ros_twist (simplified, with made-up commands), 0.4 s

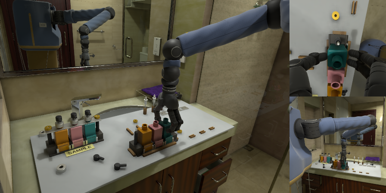R 676 -377 893, -1 0 -100, -99 15 1, 55, tips 0 -39 165, 15 38 165, -15 38 165. Base. Camera 192 242 1348, 67 -65 -37, -68 -73 6

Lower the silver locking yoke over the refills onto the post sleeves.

twist: {linear: {x: 0.002, y: -0.001, z: 0.048}, angular: {x: 0.00, y: 0.00, z: 0.00}}
gripper: {position: 0.046}
thumb: {thumb_x: 0.000, thumb_y: 0.012, thumb_z: -0.015}
index: {index_x: 0.000, index_y: -0.012, index_z: -0.013}
middle: {middle_x: 0.000, middle_y: -0.012, middle_z: -0.013}
cmd_vel: {linear: {x: 0.000, y: 0.000}, angular: {z: 0.000}}
